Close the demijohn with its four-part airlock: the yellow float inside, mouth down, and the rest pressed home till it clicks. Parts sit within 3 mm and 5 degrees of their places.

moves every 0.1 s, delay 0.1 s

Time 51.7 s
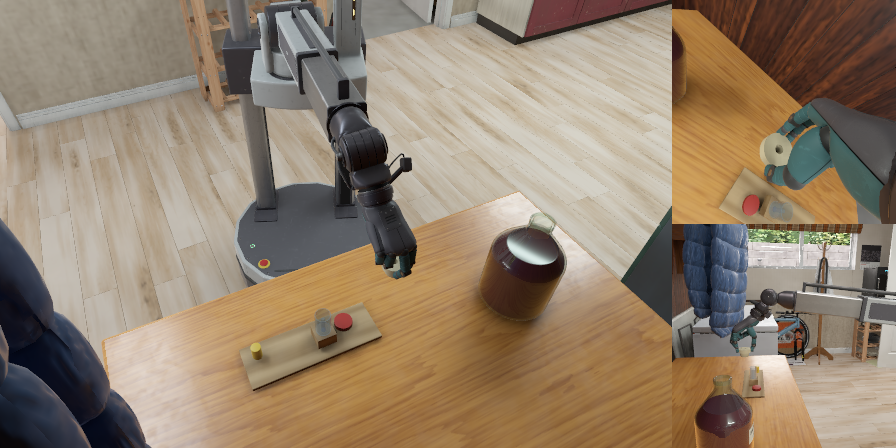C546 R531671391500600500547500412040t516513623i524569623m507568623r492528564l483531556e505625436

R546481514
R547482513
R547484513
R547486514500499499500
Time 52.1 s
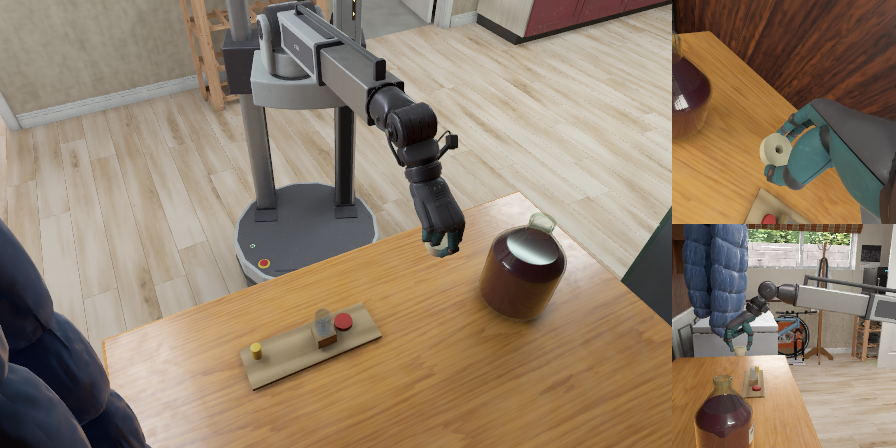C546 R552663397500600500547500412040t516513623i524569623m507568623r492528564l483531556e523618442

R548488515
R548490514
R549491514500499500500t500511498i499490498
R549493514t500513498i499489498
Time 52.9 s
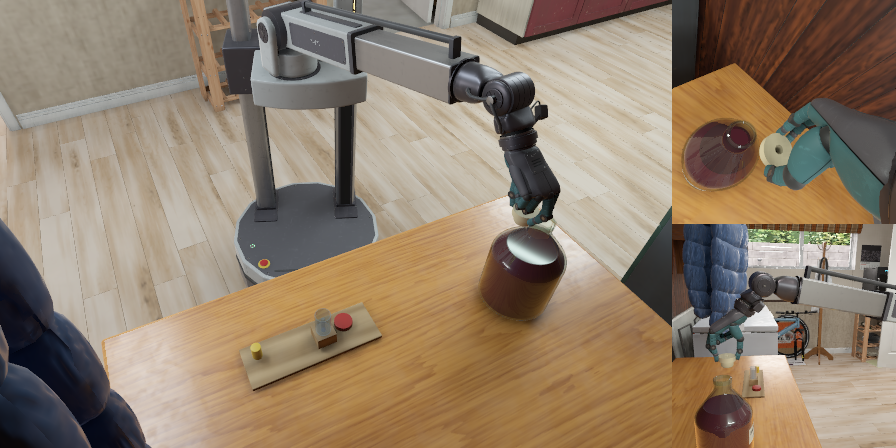C546 R595656410500600500548500413040t516513623i524569623m507568623r492528564l483531556e561611452

R523500506t500509498
R515500504
R507500502i499492499
R504500501
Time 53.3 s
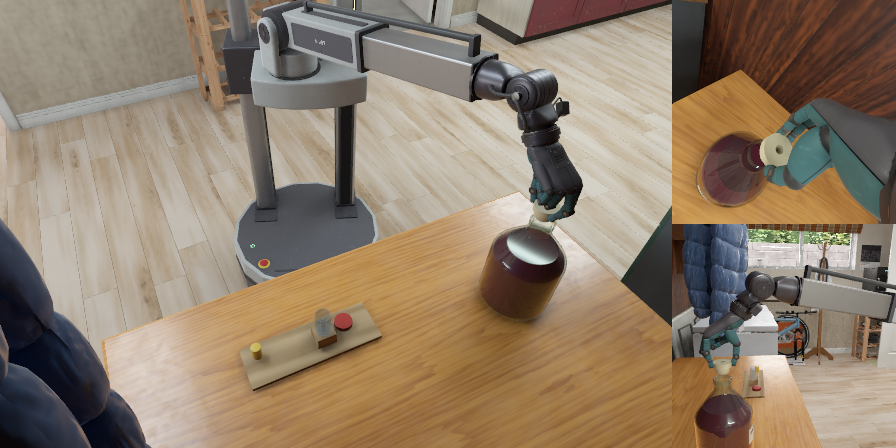C546 R604656413500600500548500413040t516513623i524569623m506568623r492528564l483531556e571611454

hold
hold
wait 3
R498499499
hold
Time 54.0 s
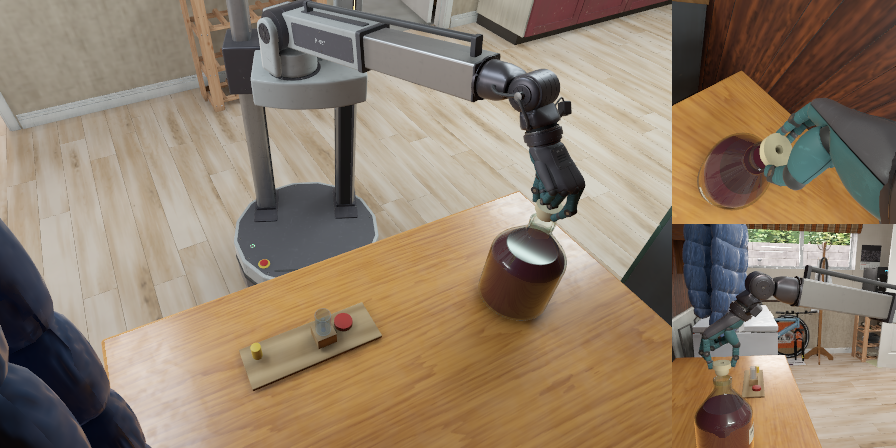C546 R605657413500600500549500413040t516513623i524569623m506568623r492528564l483531556e572611454

hold
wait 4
R499501500
R499502500
R499503500
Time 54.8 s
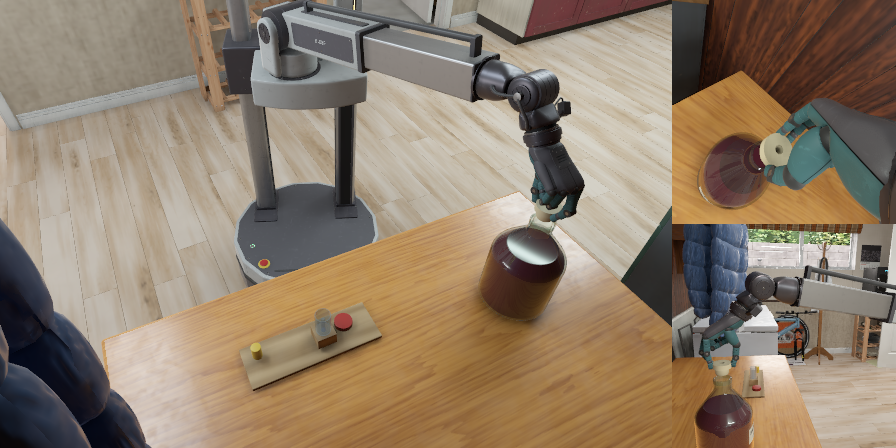C546 R605657413500600500549500413040t516513623i524569623m506568623r492528564l483531556e572611454

R500504500
R500504500
R499504500
R499504500t499509498m500495499
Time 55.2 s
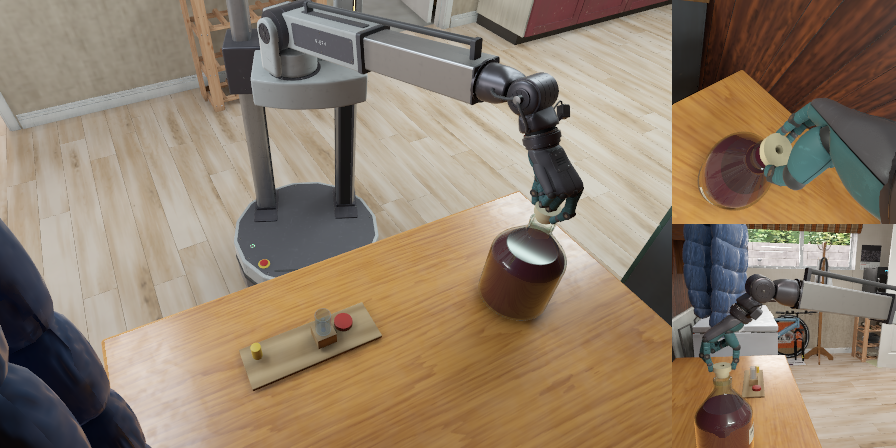C546 R605659413500600500549500413040t516513623i524569623m506568623r492528564l483531556e572613454

R499504499
R499504499
R499505499
R499505500
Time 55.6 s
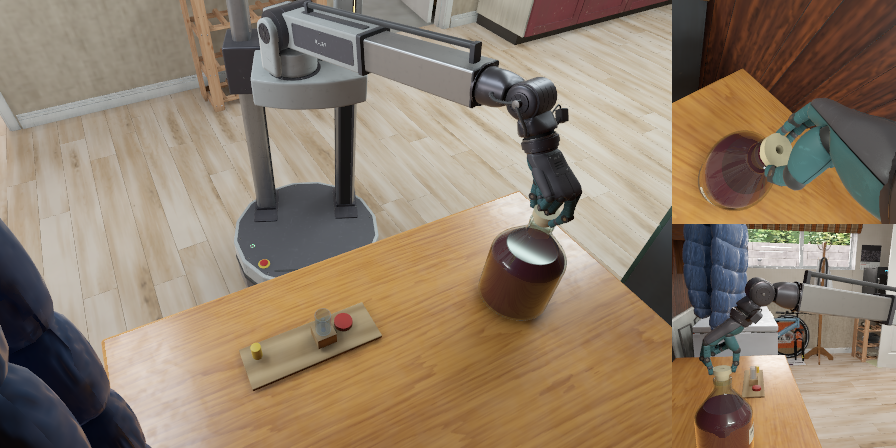C546 R605661413500600500549500413041t515513623i524570623m506568623r492528564l483531556e572615454

R499504500
R499504499
R499505499
R499504499
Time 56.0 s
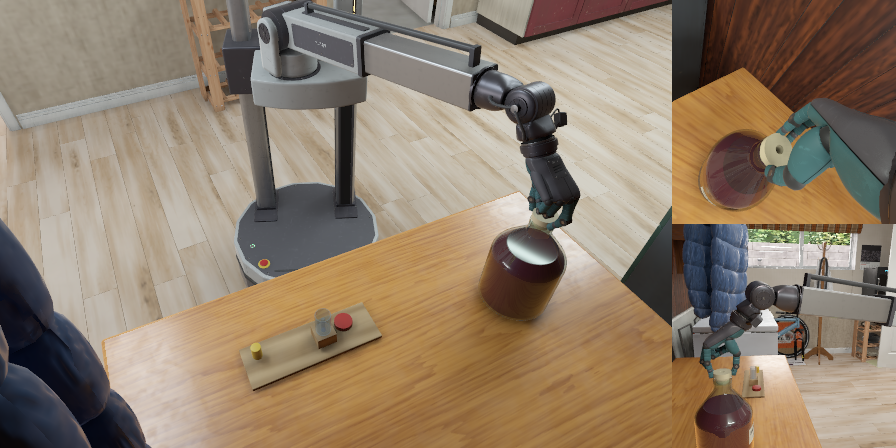C546 R605663413500600500549500413041t515513623i524570623m506568623r492528564l483531556e572617455

hold
hold
hold
R499504500t500515497i499488498m500491497r499501499l500500502
R499508500t501524494i498484496m500486495
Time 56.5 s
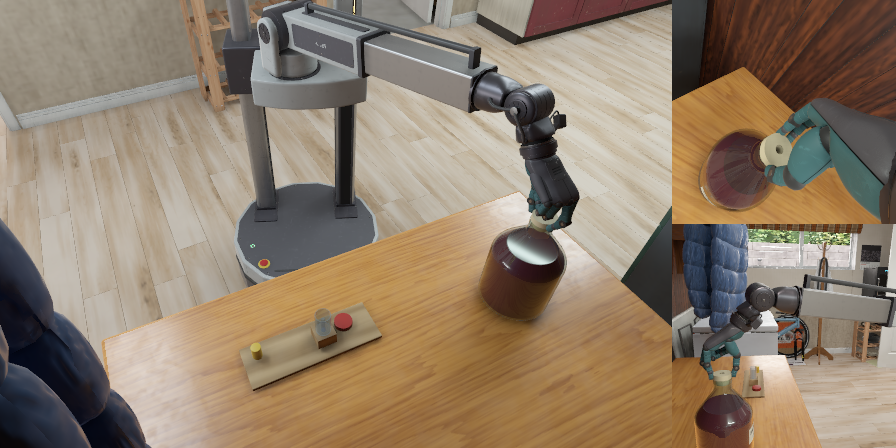C546 R605664413500600500549500413041t515513623i524570623m506568623r492528564l483531556e572618454

R498511499t502527493i498482496m500485494
R499515499t502530491i497480494m500483493l501500501
Rt503534489m499482492r500500498l501500500
R499512499t503536488i497479494m499482492
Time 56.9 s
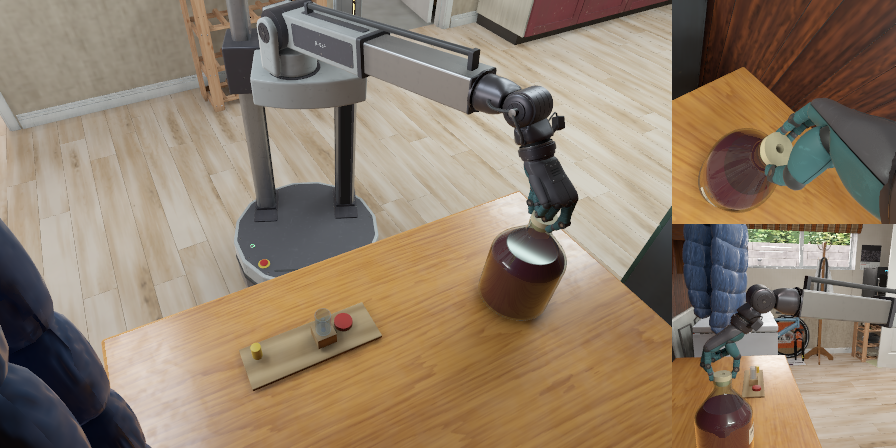C546 R605665413501600499549499413039t515514622i525569623m507567623r492529565l483531557e572619454

R499505499
R499498499
R499497499
hold
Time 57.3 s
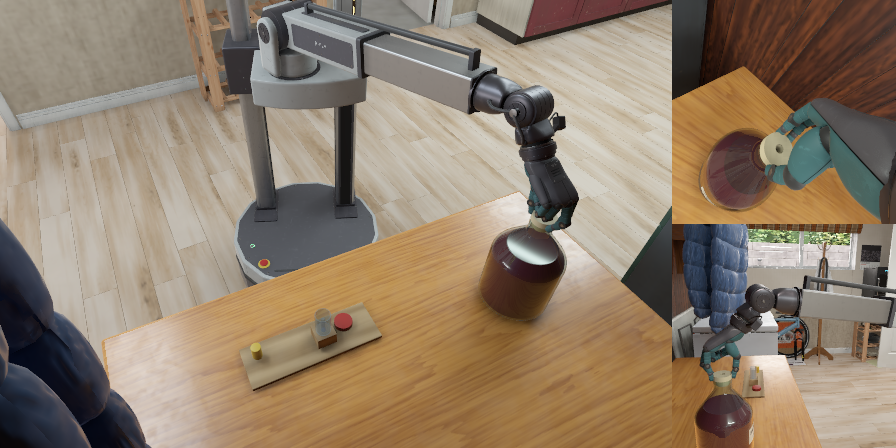C546 R605665413500600500549500413038t515514623i525568623m507567622r492529564l483531556e572619454

hold
R499499500t501519496i498490498m499491497r500500499
R499500500t500499500i500499500m500499500r500500501
Ri500501500m500501500r499500500
Rt500499500r500500499
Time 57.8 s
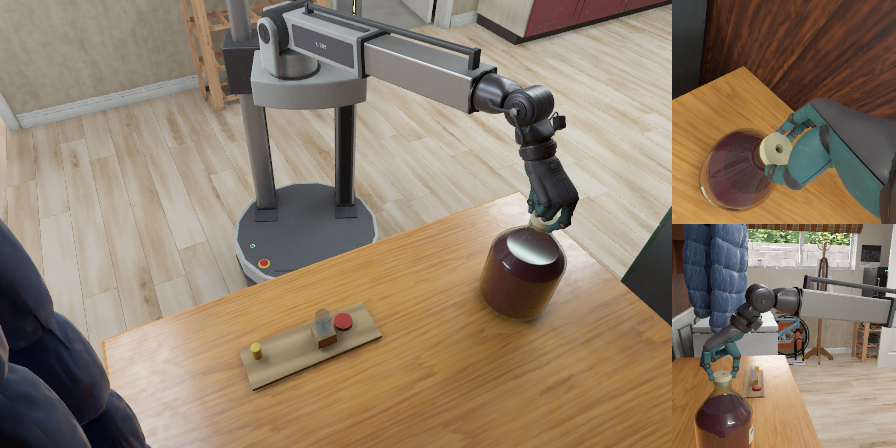C546 R605665413500600500548500413040t515514623i525570623m506568623r492529564l483531556e572618455

Rr500500499
Rt500499500i500501500m500501500
Rt500496499i500505499m500505499r500500501l500500501
Rt500496499i499511500m500512500r500500503l500500502
Rt500499499i499509500r499501509l500500508
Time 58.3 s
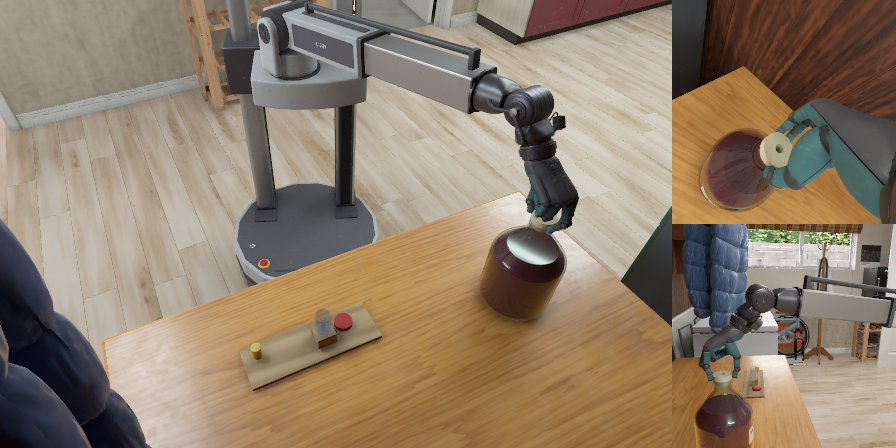C546 R605665413500600500549500413048t516510622i526573623m507572622r492529565l483531557e572618455

R499495499t499503500i498505500m500506500l500500508
R499486499t500506500r499501506l500501509
R497482499t500505500r500501503
R494483498r500501503l500501505
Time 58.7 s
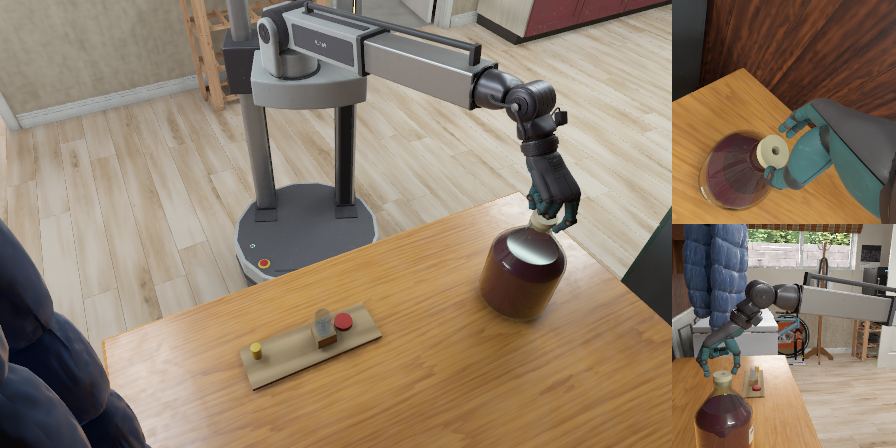C546 R605661413500600500549500413053t515512622i524580623m507580623r491530574l483531566e572616455

R485490496r500501503l500501502
R472499492t500501500l500501502
R461506489l500501502
R454511487l500501502
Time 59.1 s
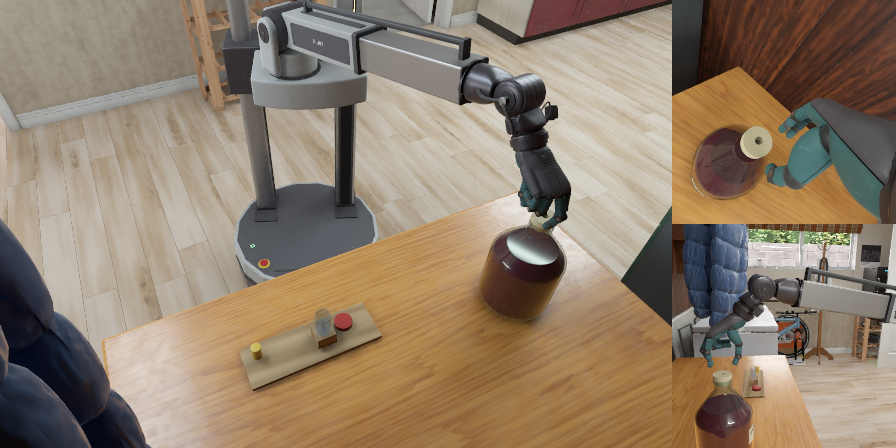C546 R596658411500600500548499413050t515515622i524580623m507580622r491531578l482532569e566613453

R451514486
R451515486
R450515487500501500500l500500501
R451515487
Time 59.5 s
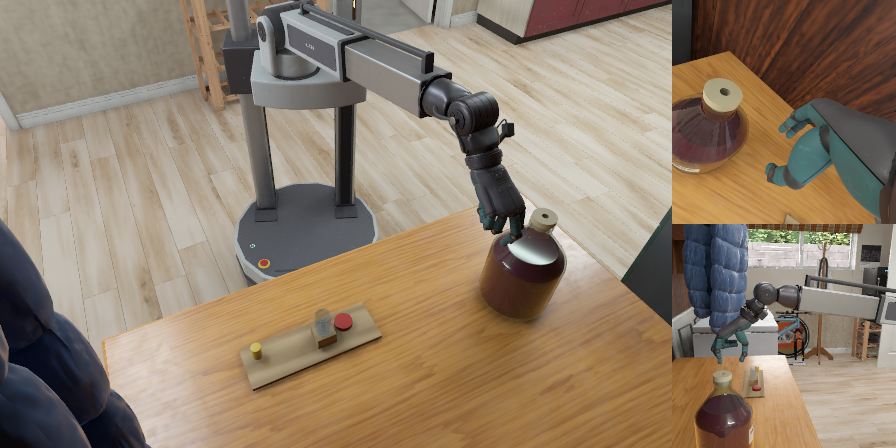C546 R575664405501600500548499413050t515515622i524580623m507580622r491531578l482532570e548618449

R451515487
R451514486
R451514486
R451515487
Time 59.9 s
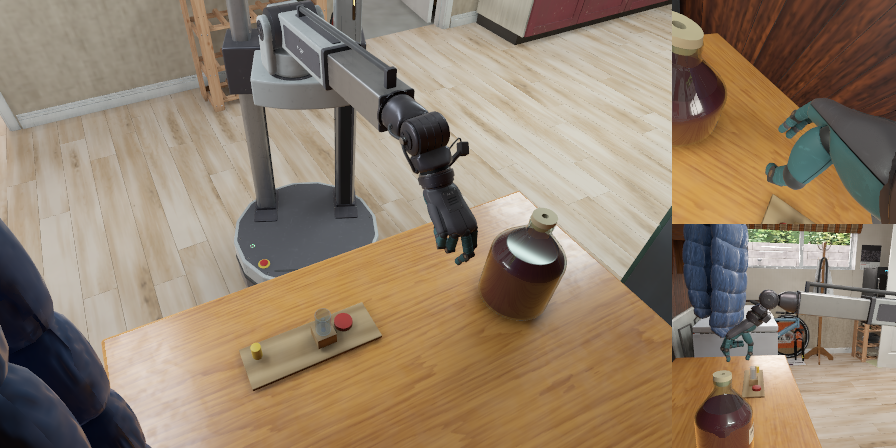C546 R554671399501600499548499412050t515515622i524580623m507580622r491531578l482532570e529624445

R450515487
R451515487500501500500
R451515487
R451515487
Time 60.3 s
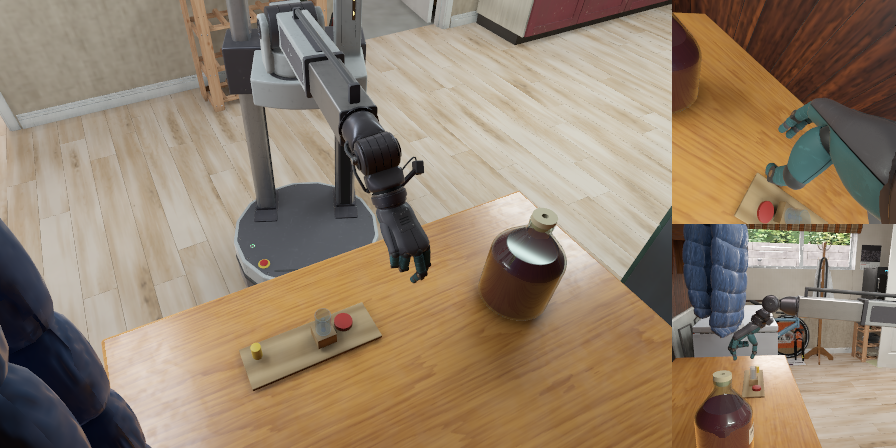C546 R533678393501600500547499412050t515515622i524580623m507580622r491531578l482532570e511629440

R451515487
R451516487
R452518487500501501500
R454520487
